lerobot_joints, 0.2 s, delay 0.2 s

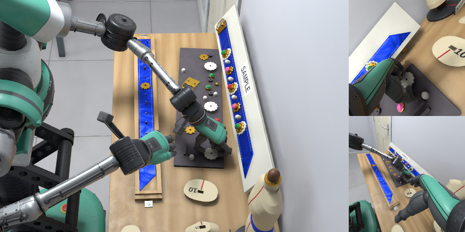R joints 74 97 -53 123 128 -61 -6, 391 -242 278, -21 37 -91, 80 60 6, 96, tips 15 -12 123, 21 106 124, 4 106 125, -13 107 122, -28 104 102. L joints 74 19 -82 79 40 -57 48, 600 -27 12, 0 0 -100, -94 35 0, 24, tips 16 -19 106, 17 -74 107, 6 -44 73, -10 -40 64, -21 -39 58. Torso joints 206. Base. Camera 394 -1116 1305, 6 70 -71, 100 -6 2
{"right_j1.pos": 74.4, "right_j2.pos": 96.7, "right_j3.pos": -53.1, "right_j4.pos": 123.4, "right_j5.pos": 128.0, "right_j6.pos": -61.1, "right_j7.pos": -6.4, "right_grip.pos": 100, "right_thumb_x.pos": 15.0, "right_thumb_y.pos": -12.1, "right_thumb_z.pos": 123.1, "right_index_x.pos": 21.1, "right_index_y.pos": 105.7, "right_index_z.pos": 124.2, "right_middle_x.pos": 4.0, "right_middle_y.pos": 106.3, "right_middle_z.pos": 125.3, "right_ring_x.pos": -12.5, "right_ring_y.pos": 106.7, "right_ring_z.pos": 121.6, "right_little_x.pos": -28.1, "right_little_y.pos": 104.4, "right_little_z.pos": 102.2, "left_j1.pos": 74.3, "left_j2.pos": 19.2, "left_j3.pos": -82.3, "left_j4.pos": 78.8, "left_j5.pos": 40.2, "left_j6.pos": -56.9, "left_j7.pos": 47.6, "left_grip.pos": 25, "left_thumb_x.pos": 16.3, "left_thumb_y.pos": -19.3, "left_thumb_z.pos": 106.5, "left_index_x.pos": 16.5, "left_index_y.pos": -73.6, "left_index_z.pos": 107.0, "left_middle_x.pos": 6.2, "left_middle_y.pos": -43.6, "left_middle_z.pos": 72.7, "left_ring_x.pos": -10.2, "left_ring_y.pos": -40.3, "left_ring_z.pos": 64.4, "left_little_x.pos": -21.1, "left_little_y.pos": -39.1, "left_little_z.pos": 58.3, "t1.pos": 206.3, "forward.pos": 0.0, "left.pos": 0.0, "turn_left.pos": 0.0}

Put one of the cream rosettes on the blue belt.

{"right_j1.pos": 74.4, "right_j2.pos": 96.7, "right_j3.pos": -53.0, "right_j4.pos": 123.4, "right_j5.pos": 128.0, "right_j6.pos": -61.1, "right_j7.pos": -6.3, "right_grip.pos": 100, "right_thumb_x.pos": 14.9, "right_thumb_y.pos": -12.0, "right_thumb_z.pos": 123.1, "right_index_x.pos": 21.1, "right_index_y.pos": 105.6, "right_index_z.pos": 124.3, "right_middle_x.pos": 3.9, "right_middle_y.pos": 106.3, "right_middle_z.pos": 125.3, "right_ring_x.pos": -12.6, "right_ring_y.pos": 106.7, "right_ring_z.pos": 121.6, "right_little_x.pos": -28.1, "right_little_y.pos": 104.3, "right_little_z.pos": 102.2, "left_j1.pos": 76.4, "left_j2.pos": 20.0, "left_j3.pos": -82.6, "left_j4.pos": 80.6, "left_j5.pos": 42.0, "left_j6.pos": -58.4, "left_j7.pos": 48.0, "left_grip.pos": 10, "left_thumb_x.pos": 16.6, "left_thumb_y.pos": -24.4, "left_thumb_z.pos": 105.5, "left_index_x.pos": 16.9, "left_index_y.pos": -67.6, "left_index_z.pos": 106.5, "left_middle_x.pos": 6.2, "left_middle_y.pos": -43.6, "left_middle_z.pos": 68.7, "left_ring_x.pos": -10.1, "left_ring_y.pos": -41.2, "left_ring_z.pos": 61.0, "left_little_x.pos": -21.0, "left_little_y.pos": -40.2, "left_little_z.pos": 55.5, "t1.pos": 206.2, "forward.pos": 0.0, "left.pos": 0.0, "turn_left.pos": 0.0}
